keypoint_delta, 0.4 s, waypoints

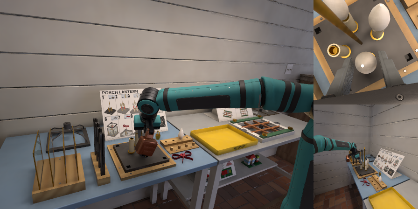R -24 406 759, -7 89 44, 98 -2 18, 41. Base. Camera 555, 2 31 95, 100 -7 0

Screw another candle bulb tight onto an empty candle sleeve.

R529500512469498456419499497 B500500500
